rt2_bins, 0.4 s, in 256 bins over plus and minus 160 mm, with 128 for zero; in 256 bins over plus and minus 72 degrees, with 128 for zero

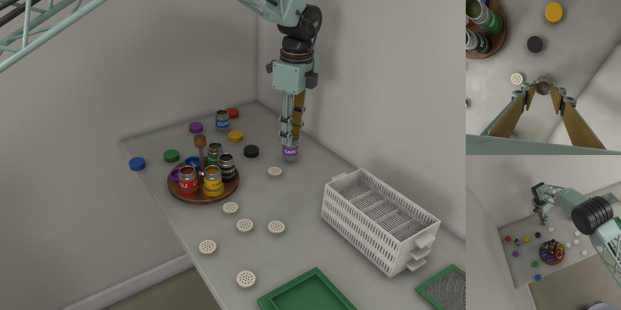R 1036 181 93, 0 0 -100, 92 39 1, 42. Camera 406 -578 694, 40 72 -57, 86 -50 -3

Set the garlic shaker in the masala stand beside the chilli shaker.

0 85 156 168 128 128 128 208
